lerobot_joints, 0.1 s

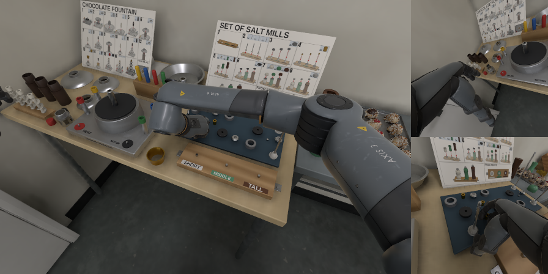R joints 79 20 -77 74 -137 95 -33, 601 47 883, 36 20 -91, 36 -93 -6, 22, tips 17 20 108, 26 73 109, 6 44 75, -13 40 67. L joints 83 130 -78 117 -91 62 -141, 443 452 1108, 1 1 -100, -88 -47 -1, 96, tips 17 13 122, 29 -106 123, 6 -107 125, -18 -107 121. Torso joints 640. Base. Head 0 49. Camera 128 0 1392, 66 0 -75, 0 -100 0
{"right_j1.pos": 78.5, "right_j2.pos": 19.5, "right_j3.pos": -76.8, "right_j4.pos": 73.6, "right_j5.pos": -137.0, "right_j6.pos": 95.2, "right_j7.pos": -32.8, "right_grip.pos": 23, "right_thumb_x.pos": 17.4, "right_thumb_y.pos": 19.6, "right_thumb_z.pos": 108.0, "right_index_x.pos": 26.4, "right_index_y.pos": 73.1, "right_index_z.pos": 108.8, "right_middle_x.pos": 5.6, "right_middle_y.pos": 43.7, "right_middle_z.pos": 74.8, "right_ring_x.pos": -13.1, "right_ring_y.pos": 40.1, "right_ring_z.pos": 66.5, "left_j1.pos": 83.5, "left_j2.pos": 130.3, "left_j3.pos": -78.0, "left_j4.pos": 117.3, "left_j5.pos": -90.8, "left_j6.pos": 62.1, "left_j7.pos": -140.8, "left_grip.pos": 100, "left_thumb_x.pos": 16.9, "left_thumb_y.pos": 12.6, "left_thumb_z.pos": 122.0, "left_index_x.pos": 29.1, "left_index_y.pos": -106.0, "left_index_z.pos": 123.5, "left_middle_x.pos": 5.6, "left_middle_y.pos": -106.9, "left_middle_z.pos": 124.6, "left_ring_x.pos": -18.0, "left_ring_y.pos": -107.0, "left_ring_z.pos": 121.0, "t1.pos": 640.1, "forward.pos": 0.0, "left.pos": 0.0, "turn_left.pos": 0.0, "pan.pos": 0.0, "tilt.pos": 48.8}

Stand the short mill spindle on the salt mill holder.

{"right_j1.pos": 78.3, "right_j2.pos": 17.7, "right_j3.pos": -77.1, "right_j4.pos": 70.1, "right_j5.pos": -137.6, "right_j6.pos": 93.4, "right_j7.pos": -33.7, "right_grip.pos": 23, "right_thumb_x.pos": 17.3, "right_thumb_y.pos": 19.5, "right_thumb_z.pos": 108.0, "right_index_x.pos": 26.2, "right_index_y.pos": 72.6, "right_index_z.pos": 108.9, "right_middle_x.pos": 5.6, "right_middle_y.pos": 43.7, "right_middle_z.pos": 75.5, "right_ring_x.pos": -13.1, "right_ring_y.pos": 39.6, "right_ring_z.pos": 66.7, "left_j1.pos": 83.5, "left_j2.pos": 130.3, "left_j3.pos": -77.9, "left_j4.pos": 117.3, "left_j5.pos": -90.8, "left_j6.pos": 62.1, "left_j7.pos": -140.8, "left_grip.pos": 100, "left_thumb_x.pos": 16.8, "left_thumb_y.pos": 12.6, "left_thumb_z.pos": 122.0, "left_index_x.pos": 29.1, "left_index_y.pos": -106.0, "left_index_z.pos": 123.5, "left_middle_x.pos": 5.6, "left_middle_y.pos": -106.9, "left_middle_z.pos": 124.6, "left_ring_x.pos": -18.0, "left_ring_y.pos": -107.0, "left_ring_z.pos": 121.0, "t1.pos": 640.1, "forward.pos": 0.0, "left.pos": 0.0, "turn_left.pos": 0.0, "pan.pos": 0.0, "tilt.pos": 48.8}
